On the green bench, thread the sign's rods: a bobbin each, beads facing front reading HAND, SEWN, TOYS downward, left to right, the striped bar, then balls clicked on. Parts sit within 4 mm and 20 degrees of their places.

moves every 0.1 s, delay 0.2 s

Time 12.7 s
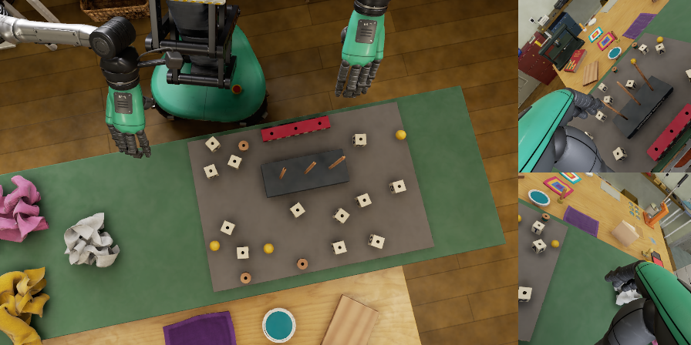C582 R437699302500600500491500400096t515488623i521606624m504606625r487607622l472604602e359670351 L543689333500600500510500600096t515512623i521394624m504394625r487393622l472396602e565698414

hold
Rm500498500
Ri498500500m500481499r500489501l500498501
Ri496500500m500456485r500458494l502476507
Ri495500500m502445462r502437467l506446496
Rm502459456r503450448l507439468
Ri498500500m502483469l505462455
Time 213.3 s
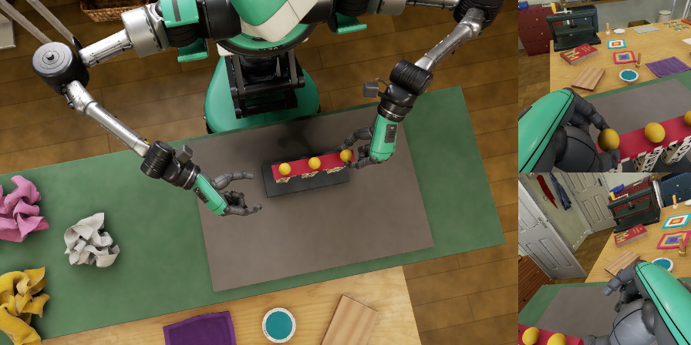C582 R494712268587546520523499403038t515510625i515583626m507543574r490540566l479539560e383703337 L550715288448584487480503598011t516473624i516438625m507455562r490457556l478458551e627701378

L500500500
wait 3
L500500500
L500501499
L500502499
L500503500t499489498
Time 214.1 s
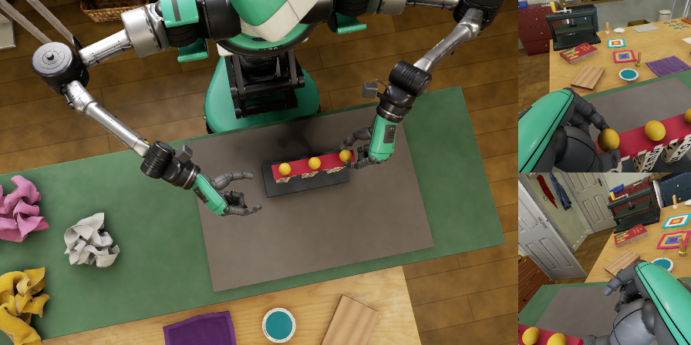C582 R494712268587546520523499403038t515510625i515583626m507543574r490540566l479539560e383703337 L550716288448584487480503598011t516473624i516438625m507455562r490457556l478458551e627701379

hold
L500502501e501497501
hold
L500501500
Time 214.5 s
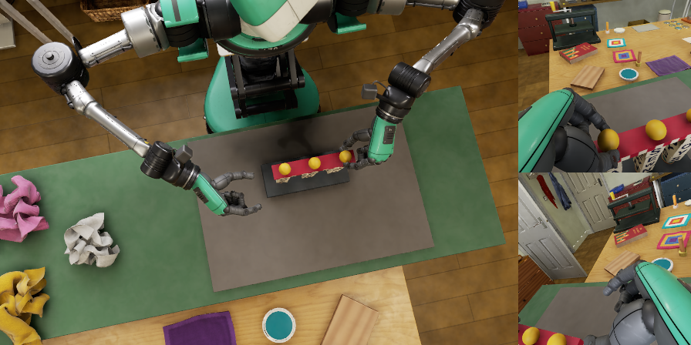C582 R494713267587546520523499403038t515510625i515583626m507543574r490540566l479539560e383703337 L550717288448584487480503598011t515473624i516438625m507455562r490457556l478458551e628701379

hold
Lt502489497
hold
hold
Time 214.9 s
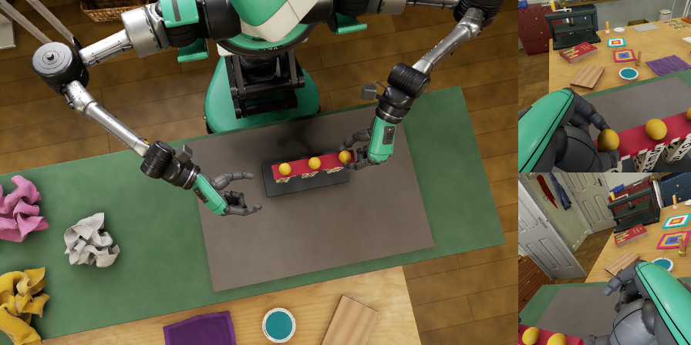C582 R494712268587546520523499403038t515510625i515583626m507543574r490540566l479539560e383703337 L550718288448584487480503598011t514473624i516438625m507455562r490457556l478458551e627701379

L499500501
L499501501
hold
L500501501
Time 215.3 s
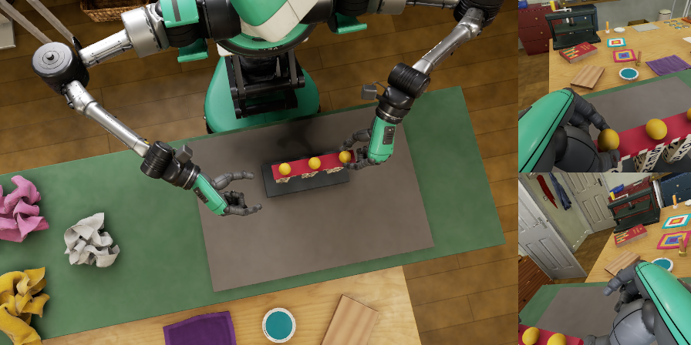C582 R494712268587546520523499403038t515510625i515583626m507543574r490540566l479539560e383703337 L550718288448584487480503598011t515473624i516438625m507455562r490457556l478458551e627701379

L500501501
L500501500
hold
hold
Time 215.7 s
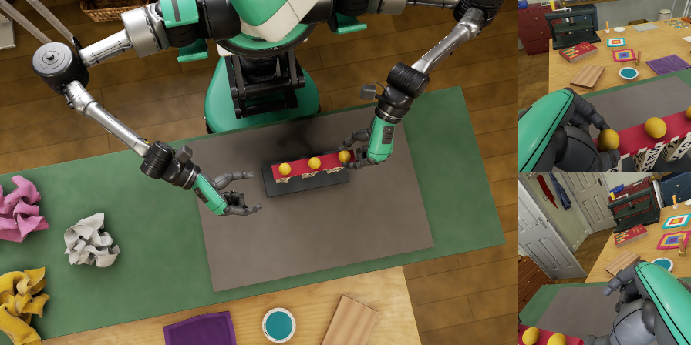C582 R494712267587546520523499403038t515510625i515583626m507543574r490540566l479539560e383703337 L550718288448584487480503598011t515473624i516438625m507455562r490457556l478458551e628701379

hold
L500501500
L500502500
L500502501
L500502501
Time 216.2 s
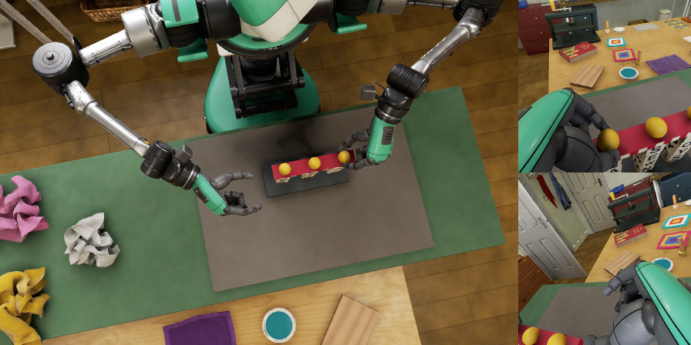C582 R494712268587546520523499403038t515510625i515583626m507543574r490540566l479539560e383703337 L550719288448584487480503598011t515473624i516438625m507455562r490457556l478458551e628701379

hold
hold
hold
L500500500t501494499i501505499
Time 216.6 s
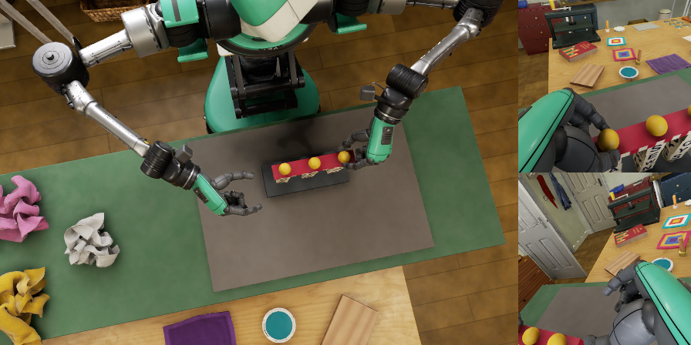C582 R494712267587546520523499403038t515510625i515583626m507543574r490540566l479539560e383703337 L550720288448584487480503598011t515472624i516438625m507455562r490457556l478458551e628701379

Lt500499500i500501500
Lt500501500i500499500
Lt500502500i500499500
L500498500t500502500i500498500
L500495500t500503500i500497500
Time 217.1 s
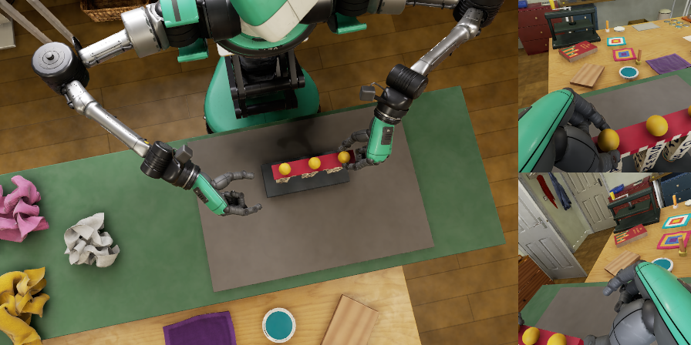C582 R494712268587546520523499403038t515510625i515583626m507543574r490540566l479539560e383703337 L550720288448584487480503598014t515474624i516436626m507455562r490457556l478458551e628701379

L501488501t500505500i500493500m500501504r500502504l500502503
L501484502t500504500m500502507r500501503l500501503
L501488502t500502500i499496500m500501508r500502507l501502506
Lt500499500m499500507r500500504l501500504
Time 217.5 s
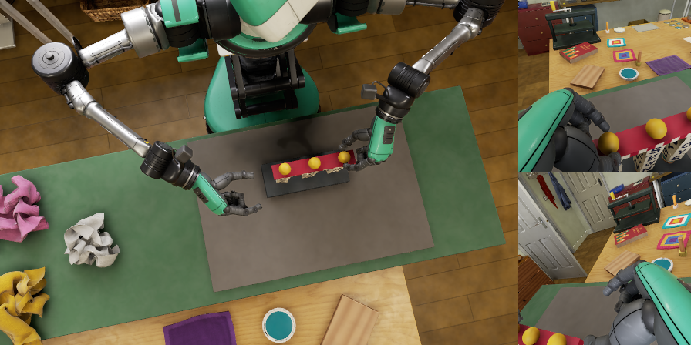C582 R494713267587546520523499403038t515510625i515583626m507543574r490540566l479539560e383703337 L550718288448584487480503598018t515477624i516432626m507455563r490457557l478458551e628701379

L500499500m499500505r500500504l500500503
Lm500500502r500500502l500500502
Lm500500502r500500502
L500498500t500495500i500506500r500501502l501501502
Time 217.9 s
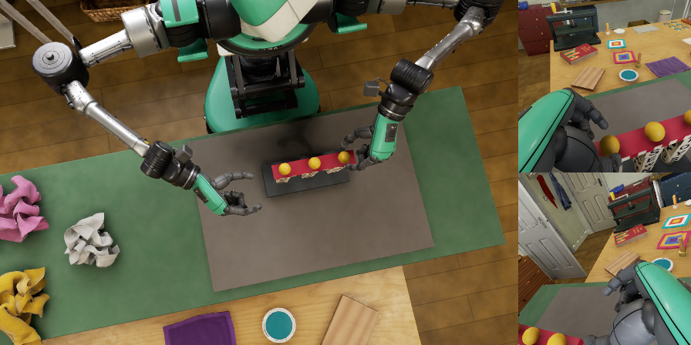C582 R494712268587546520523499403038t515510625i515583626m507543574r490540566l479539560e383703337 L550715289448584487480503598021t515478624i515428626m506457572r490459563l478460557e627700379

L500497500r500501502
L500496500t500495500i500507500
L500497501t500496500i501507500
L500498501t500496500i501507500
Lt500496500i501507500
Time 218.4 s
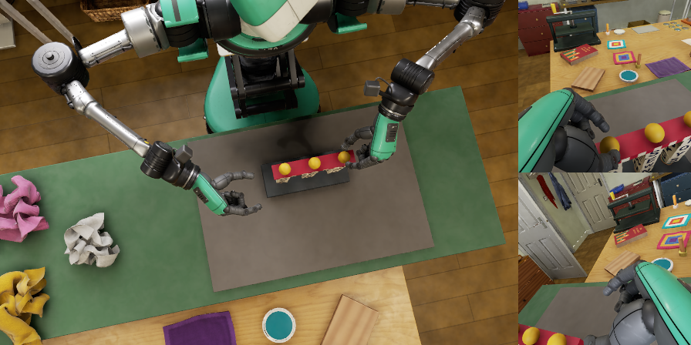C582 R494712268587546520523499403038t515510625i515583626m507543574r490540566l479539560e383703337 L550714288448584487480503598013t515473624i515434626m506457574r490460566l479461559e627700379

L500499500t500496500i501507500
Lt500496500i501507500
L500500500t500495500i501507499
Lt500495500i500505499
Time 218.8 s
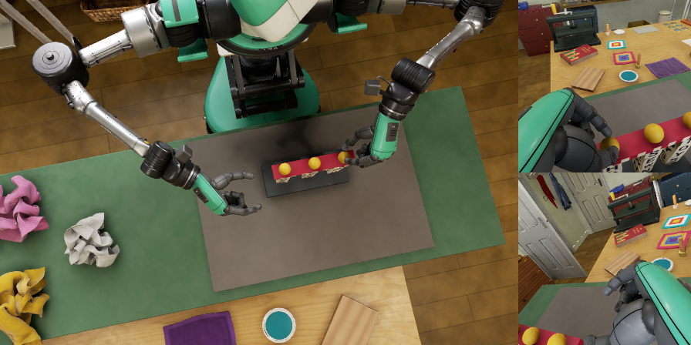C582 R494712268587546520523499403038t515510625i515583626m507543574r490540566l479539560e383703337 L550713289448584487480503598005t515469624i516441626m506457574r490460566l479461559e627700379

L500502500t500495500
L500504500t500495500
L500507500t500495500
L500509501t500497500
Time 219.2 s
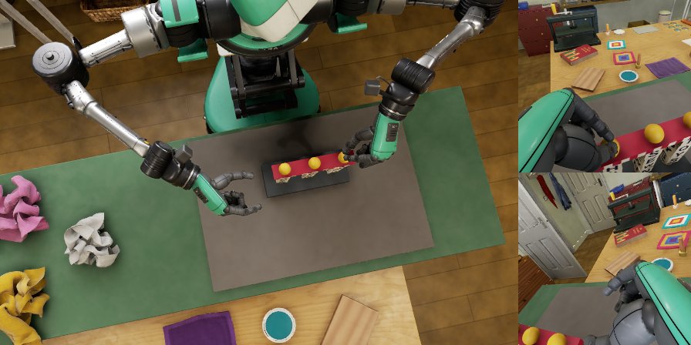C582 R494712268587546520523499403038t515510625i515583626m507543574r490540566l479539560e383703337 L550713289448584487480503598000t515464624i517449625m506457574r490460566l479461559e627700379

L500511500t500492497i501508497m500500499r500500499l500500499
L500511500m500500498r500500498
L500511499m500500497l500500498
Lr500500498
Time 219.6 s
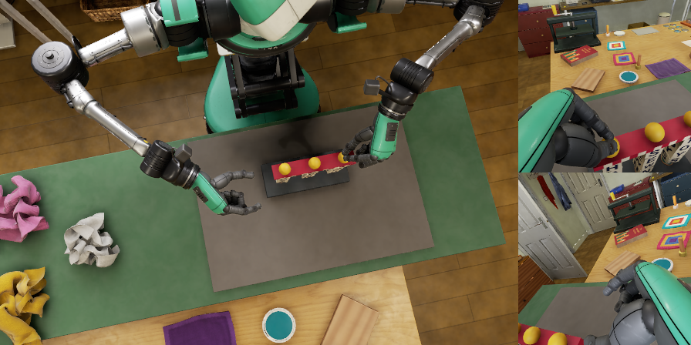C582 R494712268587546520523499403038t515510625i515583626m507543574r490540566l479539560e383703337 L550714289447584486480504598000t516461625i517448626m506457574r490460566l479461559e628700379

L499511500
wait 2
L499507500t500494498i501505498
L500504500t499503499i499495500m500500501r500500501l501500501
L500501500t499513500i499484500m500500503r500500502l501500502
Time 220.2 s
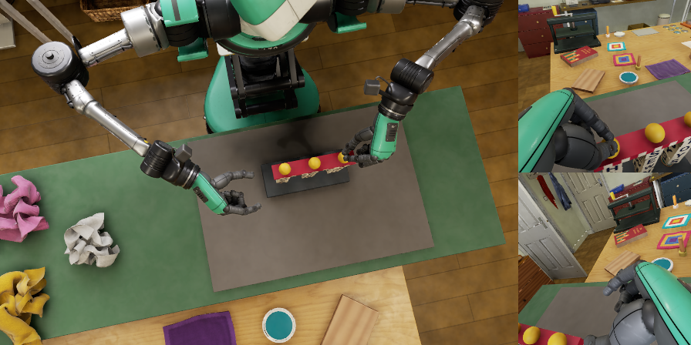C582 R494712268587546520523499403038t515510625i515583626m507543574r490540566l479539560e383703337 L550715288447584485480504598000t516462625i517448625m506457571r490460563l478461557e628701379

L499499501t499516500i498481500
Li499483500r500500502
L500498501i499492500
L500500500i500498500
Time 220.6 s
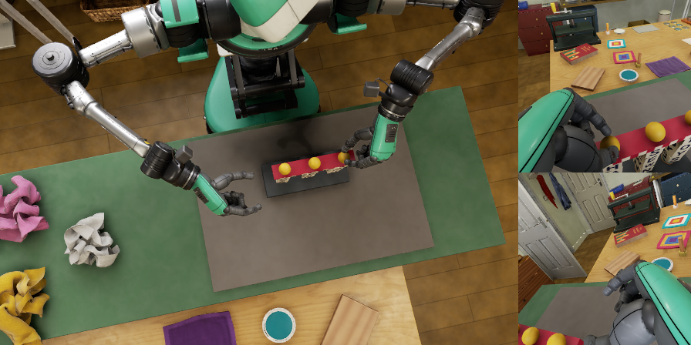C582 R494713267587546521523500403038t515510625i515583626m507543574r490540566l479539560e383704337 L550715288448584487480503598006t515469624i516439625m506457573r490460565l479461559e627700379

L500502499
L500503500
L500504500
L500505500
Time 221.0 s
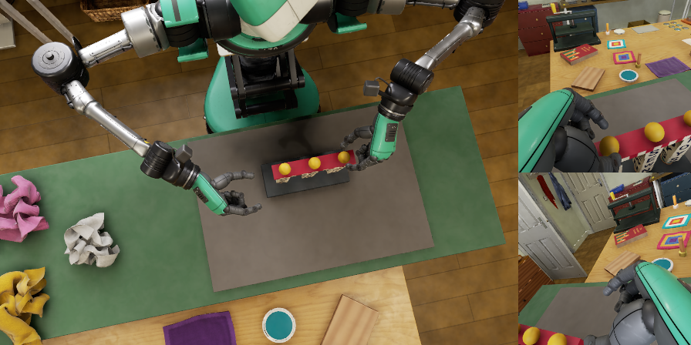C582 R494712268587546520523499403038t515510625i515583626m507543574r490540566l479539560e383703337 L550715289448584487480503598021t515478624i515428625m506457574r490460566l479461559e627700379

L500507500
L500509500
L500508501
L500505501
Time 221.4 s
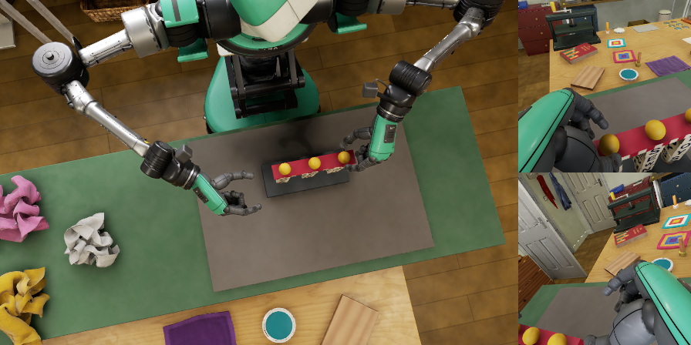C582 R494712268587546520523499403038t515510625i515583626m507543574r490540566l479539560e383703337 L550717288448584487480503598021t515478624i515428625m506457574r490460566l479461559e628701379

hold
hold
hold
L500500500t500494500i500505500
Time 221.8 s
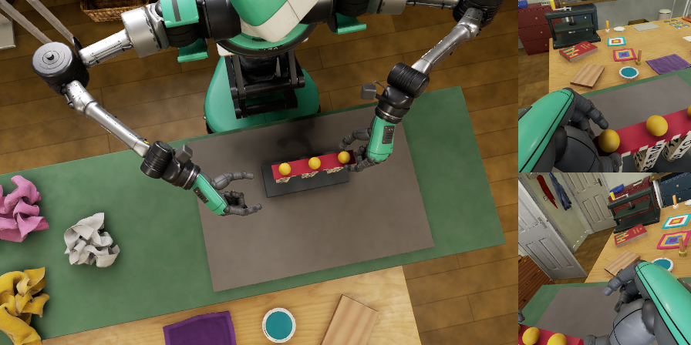C582 R494712268587546520523499403038t515510625i515583626m507543574r490540566l479539560e383703337 L550719289448584487480503598021t515478624i515428625m506457574r490460566l479461559e628702380

L500501500
Li500505500
Lt500501500i500505500
Lt500501500i500503500
Lt500495499i500504499r500500499
Lt501491498i501508498m500500497r500500497l500500498
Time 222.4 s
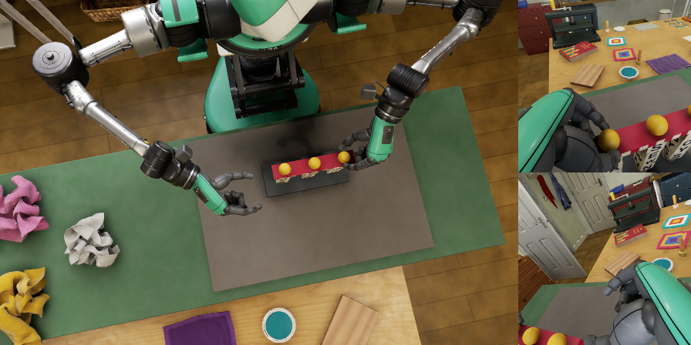C582 R494712268587546520523499403038t515510625i515583626m507543574r490540566l479539560e383703337 L550719289448584487480503598014t515475625i515433626m506457574r490460566l479461559e628702380

Lt500494499i500504499
L500498500t500494499i500505499m500500497r500500497l500500497
Lm500500497r500500497
L500497500i501506498m500500497l501499498
Lt501494499m500500497r500499498l501499498
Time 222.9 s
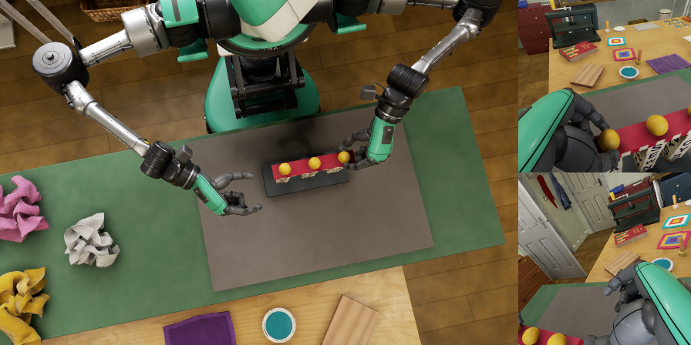C582 R494712268587546520523499403038t515510625i515583626m507543574r490540566l479539560e383703337 L550720289448584487480503598013t515473624i515434626m506456572r490460564l479461557e628702380

Lt501493499m500500497r500499498
Lt502492498i501507498m500500497r500499498l500499498
L500498501t502491498r500499498
Lt502494498i501504499m500499499
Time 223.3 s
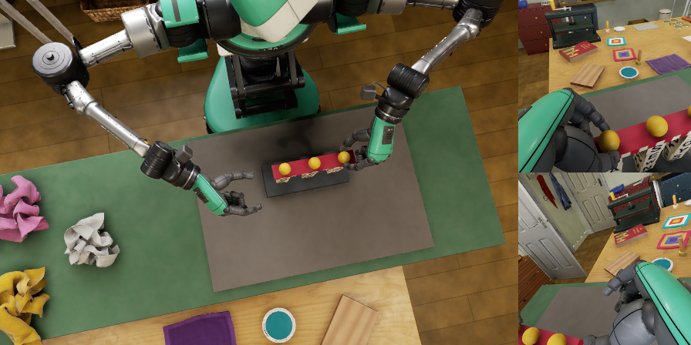C582 R494713267587546520523499403038t515510625i515583626m507543574r490540566l479539560e383703337 L550719288448584487480503598013t514474625i515434625m506456568r490459560l479460555e628702379

Lt502494499i501505499
R498498500 Lt501497500i500503500
R493495498 L500501500t499500500i499500500m500501500
R486490497 Lt499501500i500499500
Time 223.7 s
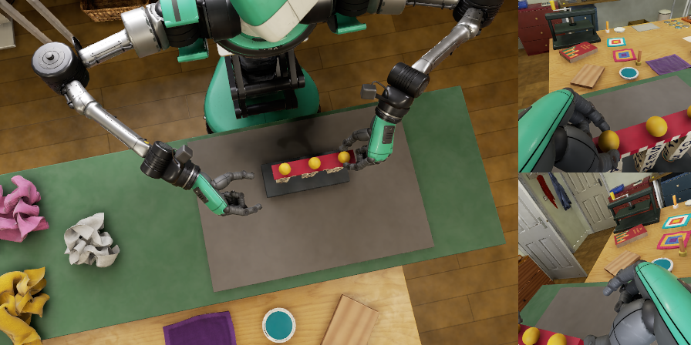C582 R494712268587546520523499403038t515510625i515583626m507543574r490540566l479539560e383703337 L550719289448584487480503598013t515473624i516434625m506456565r490459559l479459553e628702380

R479485496 L500502500t499502500i500498500
R475483495 Lt499502500i500498500
R475483494 Lt500503500i500497500
R479486496 Lt500508500i500492500m500500504r500500502l500501502
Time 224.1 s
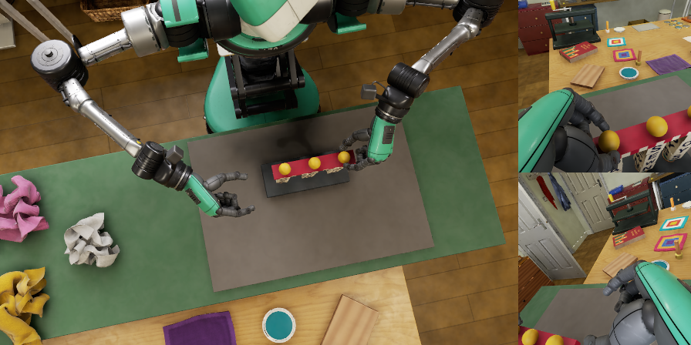C582 R490710267587546520523499403038t515510625i515583626m507543574r490540566l479539560e382704339 L550719288448584487480503598015t515475625i515433625m506456565r490459559l479459553e628702379

R485489497 Lt501513500i500487500m500500506r500500504l500502503
R491493498 L500497500t501512500i500488500m500500506l500502503
R496496499 L500492501m500500504r499499503l501501503
L502484501t500503500m500500503r500500502
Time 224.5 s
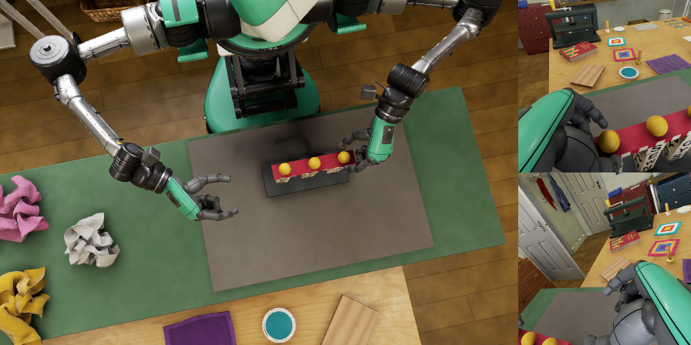C582 R481704265587546520523499403038t515510625i515583626m507543574r490540566l479539560e381705342 L550719288448584487480503598023t514480625i515427625m506457568r490459560l478460554e628702380

L504477502r500500502l500500502e499492499
L509473502l500500502e498492503
L516471504r500501501e500493508
L524475505r500501501
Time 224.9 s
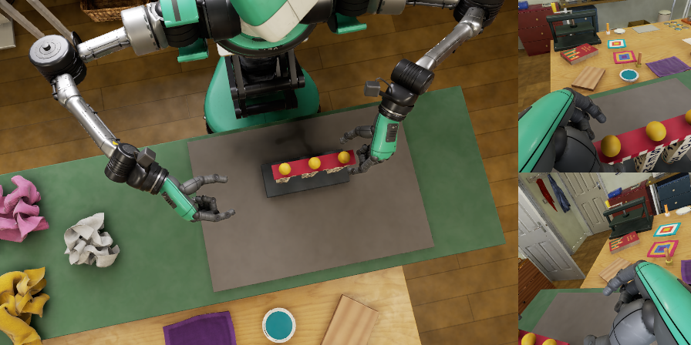C582 R480702264587546521523499403038t515510625i515583626m507543574r490540566l479539560e380704342 L551714289448584487480503598038t515490625i515417625m506457574r490459564l479461558e627700379

L532480506r500501501
L535487507
L533493507
L526495506
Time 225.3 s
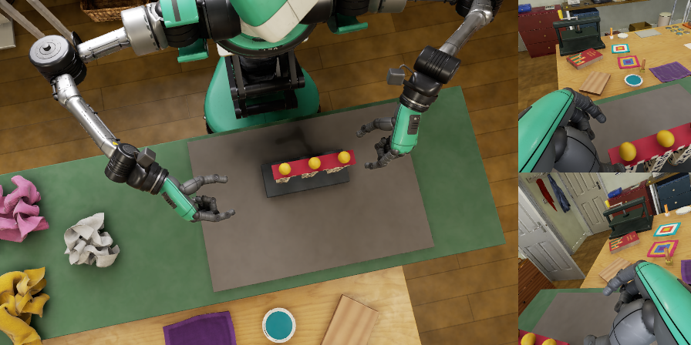C582 R480702264587546521523500403038t515510625i515583626m507543574r490540566l479539560e380705342 L558704290448584487480503598038t515490625i515417625m506457574r490459565l479461559e628699384

L519497504
L512498502
hold
hold
